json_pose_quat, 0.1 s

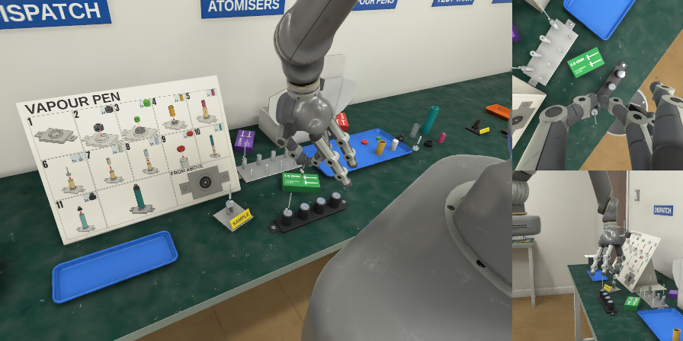R 434 -227 954, -2 -24 -97, -96 -28 9, 0, tips 0 -12 175, 30 98 175, 0 9 178, -30 104 172. Camera 111 259 1354, 55 -56 -61, -68 -73 6
{"arm": {"position": [0.434, -0.227, 0.954], "rotation": [0.103, 0.797, -0.591, 0.066], "gripper": 0.000, "thumb": [0.000, -0.012, 0.175], "index": [0.030, 0.098, 0.175], "middle": [0.000, 0.009, 0.178], "ring": [-0.030, 0.104, 0.172]}}

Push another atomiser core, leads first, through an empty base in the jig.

{"arm": {"position": [0.404, -0.212, 0.943], "rotation": [0.104, 0.808, -0.576, 0.064], "thumb": [0.000, -0.006, 0.173], "index": [0.030, 0.098, 0.176], "middle": [0.000, -0.001, 0.174], "ring": [-0.030, 0.104, 0.173]}}
